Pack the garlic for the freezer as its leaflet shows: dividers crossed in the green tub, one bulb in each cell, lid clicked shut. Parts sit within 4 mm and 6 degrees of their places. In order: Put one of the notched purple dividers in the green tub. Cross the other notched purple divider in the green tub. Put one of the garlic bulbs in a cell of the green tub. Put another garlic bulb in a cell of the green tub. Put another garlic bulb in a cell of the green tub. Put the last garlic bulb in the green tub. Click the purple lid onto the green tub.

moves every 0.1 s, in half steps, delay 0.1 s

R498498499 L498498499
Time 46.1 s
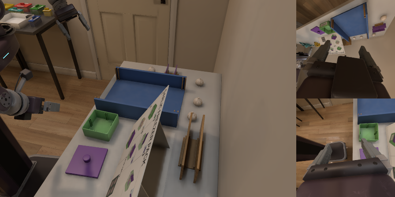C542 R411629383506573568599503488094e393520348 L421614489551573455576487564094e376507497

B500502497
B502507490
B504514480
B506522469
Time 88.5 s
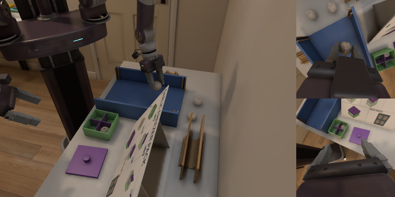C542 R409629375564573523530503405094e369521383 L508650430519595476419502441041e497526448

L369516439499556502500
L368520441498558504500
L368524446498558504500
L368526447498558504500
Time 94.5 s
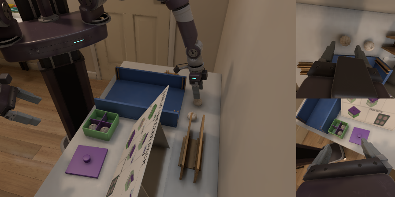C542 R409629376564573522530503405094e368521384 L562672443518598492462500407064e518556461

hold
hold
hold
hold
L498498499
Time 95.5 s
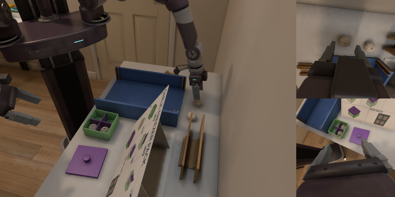C542 R409629376564573523530503405094e368521384 L562673442519598492462500407064e518556461

L504542497
L505540498
L505536498
L503530499
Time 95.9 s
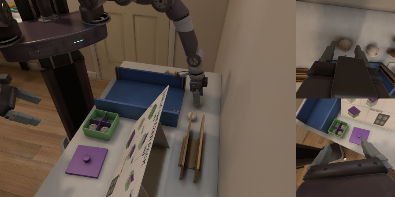C542 R409629376564573523530503405094e369521384 L563682442518598492462500407064e519565460

L500516500
hold
hold
hold
L499498502498500499470
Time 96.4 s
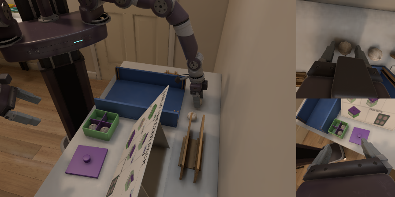C542 R409629376564573523530503405094e369521384 L564685441518598492462500407064e519570460

hold
hold
hold
L498494499
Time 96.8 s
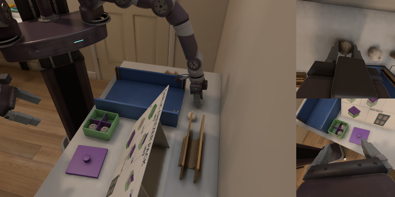C542 R409629376564573523530503405094e368521384 L564685441519598491462499407043e519570461

L498474499
L497446501
L493414501
L483392498502502501500
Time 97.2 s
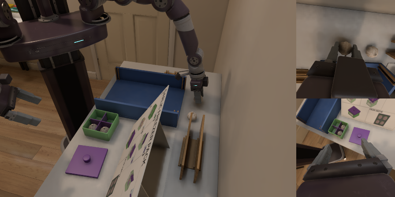C542 R409629376564573523530503405094e368521384 L564678441519598491462499407043e519564461

L454388488502506501500
L426394479502510501500
L404404472502516501500
L394412470501520503500
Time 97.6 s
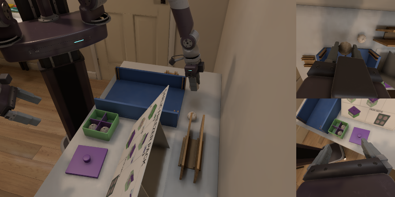C542 R409629376564573523530503405094e368521384 L553656438520598491457500410043e513542459

L388420469501520503500
R497498501500502500500 L386424468501522503500
L381434465499526502500
L376448463499530502500
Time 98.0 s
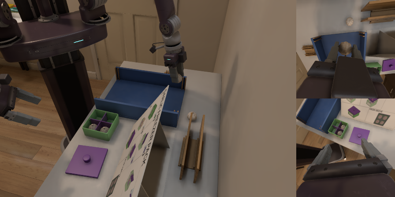C542 R409629375564573522529503404094e368521384 L531639432518598488444500417043e498522456

L369470462501534503500
L364492459501536503500
L365516457502538501500
L368538456502540501500
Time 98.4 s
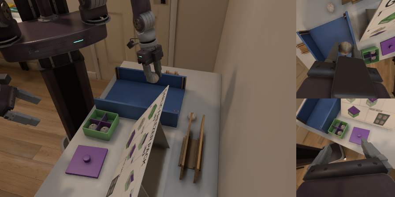C542 R409629375564573522529503404094e368521384 L505635424514598484426500433043e483513451

L373556459500540500500
L378568462499542502500
L383576466499542502500
L388578469499540502500
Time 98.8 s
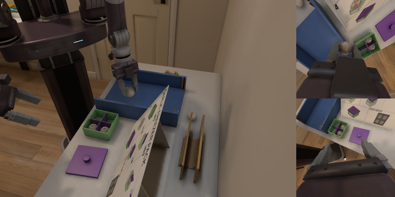C542 R409629375564573522529503404094e368521384 L480647416510598482410502457043e472520437

L402574473496536503500
L417566479496532503500
L442554487499522502500
L465542494499512502500
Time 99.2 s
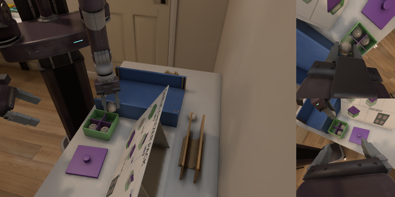C542 R409629375564573522529503404094e368521384 L461662411505598480402501480043e459535424

L485524499499506502500
hold
hold
hold
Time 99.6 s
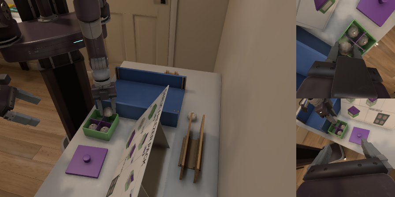C542 R409629375564573522529503404094e368521384 L458667410504598479401500484043e456541421

hold
L501512503
L501526503
L501532503
L501526503
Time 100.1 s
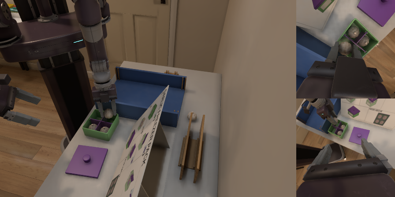C542 R409629375565573522529503404094e368521384 L458670410504598480401500484043e456544420

L501514503
hold
hold
hold
L499498502499500502521
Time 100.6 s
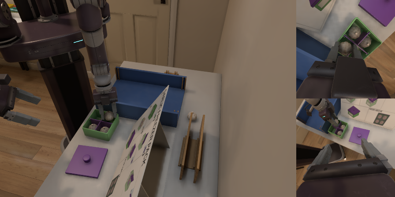C542 R409629375565573522529503404094e368521384 L458673410504598480401500484043e457548419

hold
L501500503500500500500
hold
L504482502
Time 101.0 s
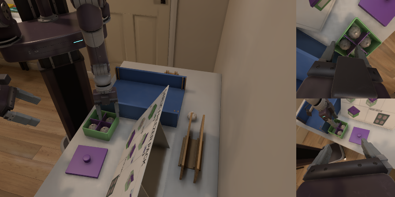C542 R409629375565573522529503404094e368521384 L458673410503598479401500484064e457548419

L506454501
L519424503500494500500
L538400505500486500500
L567398509500476500500
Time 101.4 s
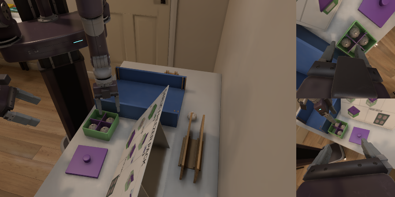C542 R409629375565573522529503404094e368521384 L461662410504598479402500481064e458539422

L598418513502468501500
L624446515502460501500
L637470517502456501500
L641486517503458499500
